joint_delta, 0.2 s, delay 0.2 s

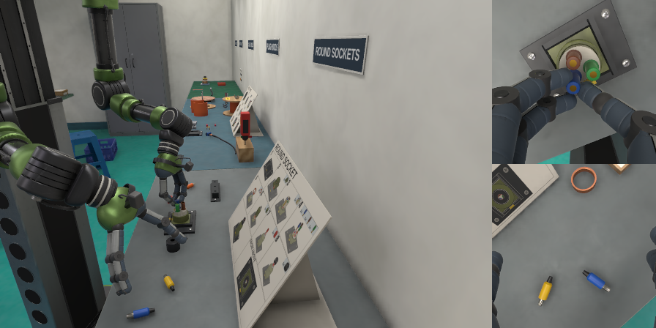R joints 26 -13 105 51 -72 62, 490 -308 147, 55 -12 -83, -30 -95 -6, 126, tips 0 -75 146, 12 74 147, -12 74 147. L joints -24 -12 100 37 -77 93, 363 35 78, 11 1 -99, -23 -97 -4, 1, tips 0 11 145, 12 -10 147, -12 -4 145. Torso joints 788. Base. Camera 777 -728 531, -23 90 -37, 97 24 0

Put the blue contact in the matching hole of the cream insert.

L500501494500506499499t500497499i500506498m500500500 B500500500
